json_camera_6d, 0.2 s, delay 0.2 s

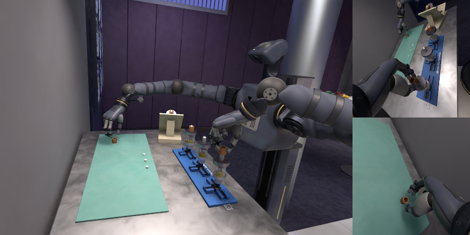R -299 77 995, -8 96 27, -54 19 -82, 31, tips 15 24 124, 23 70 125, 6 70 125, -10 40 66, -21 39 60. L 149 95 647, -8 96 28, 84 21 -50, 14, tips 15 -33 124, 24 -62 125, 6 -61 125, -10 -42 56, -22 -42 51. Base. Camera 1281, 8 -96 -27
{"right": {"position": [-0.299, 0.077, 0.995], "rotation": [0.838, 0.209, -0.504, -0.540, 0.188, -0.820], "gripper": 0.031, "thumb": [0.015, 0.024, 0.124], "index": [0.023, 0.070, 0.125], "middle": [0.006, 0.070, 0.125], "ring": [-0.010, 0.040, 0.066], "little": [-0.021, 0.039, 0.060]}, "left": {"position": [0.149, 0.095, 0.647], "rotation": [0.538, -0.196, 0.820, 0.839, 0.215, -0.499], "gripper": 0.014, "thumb": [0.015, -0.033, 0.124], "index": [0.024, -0.062, 0.125], "middle": [0.006, -0.061, 0.125], "ring": [-0.010, -0.042, 0.056], "little": [-0.022, -0.042, 0.051]}, "base": [0.000, 0.000, 0.000]}

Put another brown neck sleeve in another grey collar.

{"right": {"position": [-0.299, 0.081, 0.996], "rotation": [0.838, 0.208, -0.504, -0.540, 0.188, -0.820], "gripper": 0.031, "thumb": [0.015, 0.024, 0.124], "index": [0.023, 0.070, 0.125], "middle": [0.006, 0.070, 0.125], "ring": [-0.010, 0.040, 0.066], "little": [-0.021, 0.039, 0.060]}, "left": {"position": [0.148, 0.101, 0.649], "rotation": [0.537, -0.195, 0.820, 0.840, 0.214, -0.499], "gripper": 0.000, "thumb": [0.017, -0.047, 0.119], "index": [0.023, -0.054, 0.122], "middle": [0.006, -0.055, 0.122], "ring": [-0.011, -0.043, 0.056], "little": [-0.022, -0.042, 0.051]}, "base": [0.000, 0.000, 0.000]}
